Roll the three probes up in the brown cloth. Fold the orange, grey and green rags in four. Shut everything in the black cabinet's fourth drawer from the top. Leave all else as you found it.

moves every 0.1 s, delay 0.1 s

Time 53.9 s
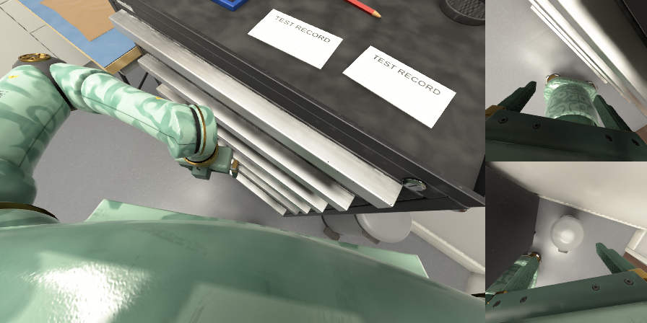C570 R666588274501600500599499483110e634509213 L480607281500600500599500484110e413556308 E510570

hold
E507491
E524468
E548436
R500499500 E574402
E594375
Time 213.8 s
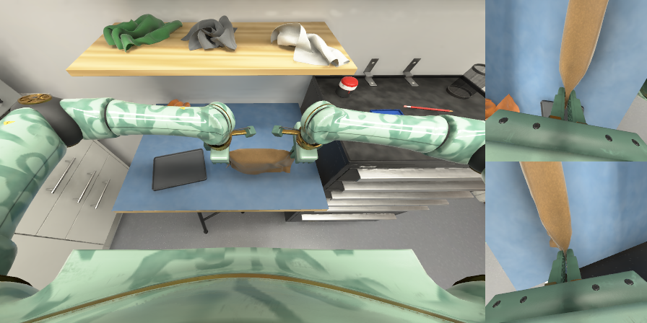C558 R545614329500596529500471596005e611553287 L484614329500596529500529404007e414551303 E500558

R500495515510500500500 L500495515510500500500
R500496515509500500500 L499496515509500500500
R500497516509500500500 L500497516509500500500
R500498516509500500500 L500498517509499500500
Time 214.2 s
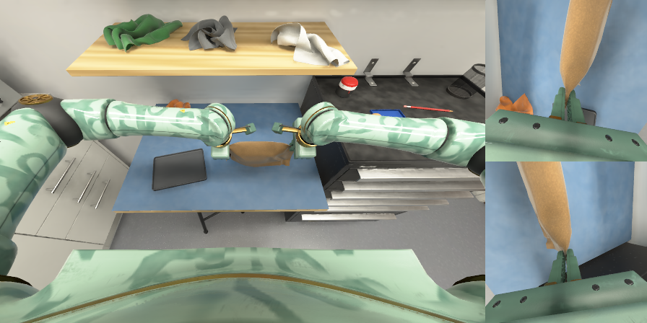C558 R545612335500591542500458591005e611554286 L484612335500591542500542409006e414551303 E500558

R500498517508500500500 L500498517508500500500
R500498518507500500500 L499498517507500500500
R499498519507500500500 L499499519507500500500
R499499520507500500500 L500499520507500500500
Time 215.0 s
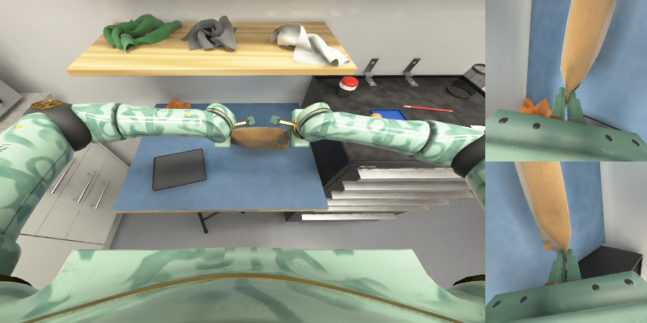C558 R545612352500580560500440580005e609557287 L484612352500580560500560420006e416554303 E500558

R499498523507500501500 L500498523507500500500
R500498523507500500500 L500498523507500500500
R500498522507500500500 L500498522507500499500
R500499521506500500500 L500499521507500499500
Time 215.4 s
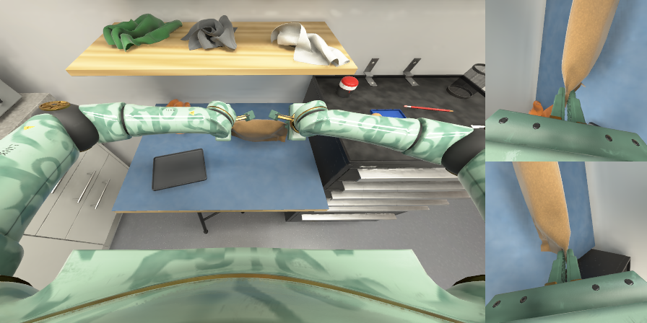C558 R545611362500574567500433574005e606558289 L484611362499574567500567426006e418555303 E500558

R500499521505500500500 L500499521505500500500
R500499521504500500500 L500499520504500500500
R500499520503500500500 L500499520
R499498520503500500500 L500500520502501500500
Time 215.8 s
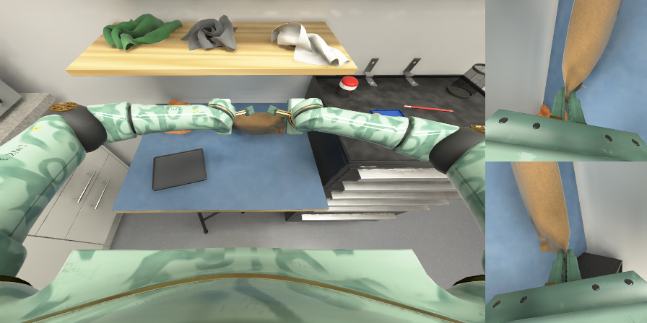C558 R545611371500569572500428569005e603559291 L484611371499569573500573431006e420556303 E500558

R500498520 L500499520503500500500e509496503
R500499520502500500500 L500499520
R500500520503500500500 L500499520502500500500
R500500520 L500499520502501500500
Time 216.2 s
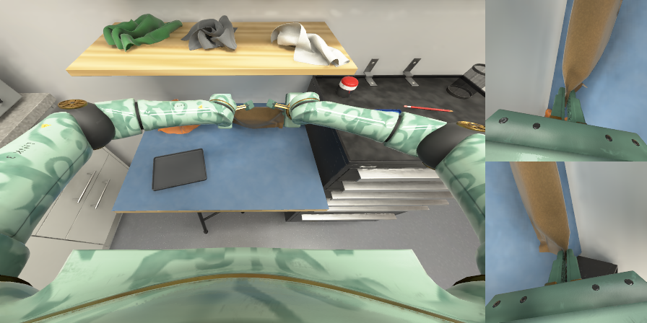C558 R545611380500567574500426567005e599559294 L484611380499567575500575433006e425555305 E500558

R500500519502500500500 L500499519502500500500
R499499519502500500500 L500499519503500499500
R500500520503500500500 L500500520
R500499520 L499500520502500500500
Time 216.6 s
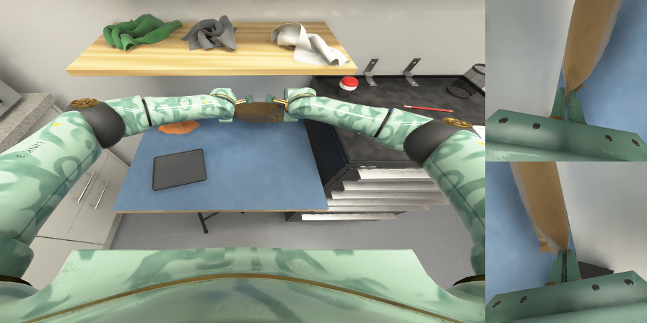C558 R545612389500565576500424565005e593559297 L484611389500564577500577436006e429555305 E500558

R500500519502500501500e487496507 L500500520502500500500
R500500518502500501500 L500500518502500500500
R500499515502500500500 L500500515502500500500
R500500511 L500499511502500500500
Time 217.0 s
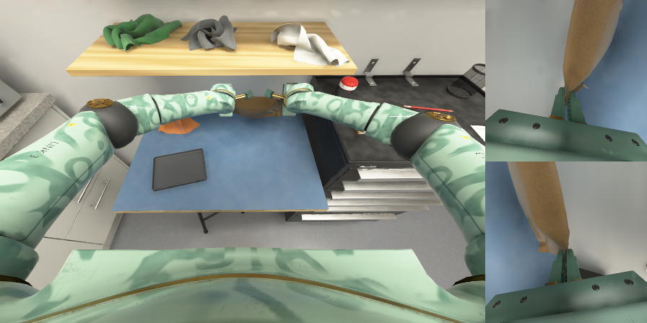C558 R545612398500562578501422562005e587558300 L484612398500562578500578438006e436556306 E500558

R500499506501500500500 L500499505
hold
hold
hold
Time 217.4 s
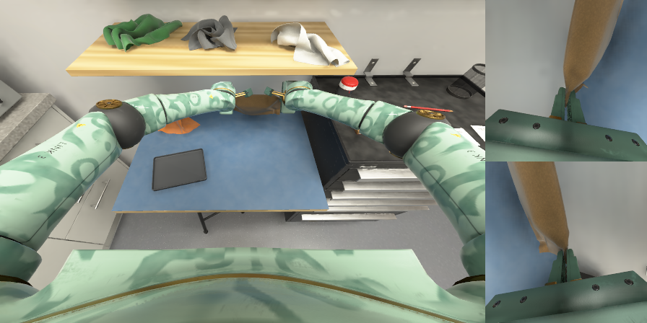C558 R545612401500562579501421562005e585558300 L484612401500561579500579439006e439556306 E500558

hold
hold
hold
hold
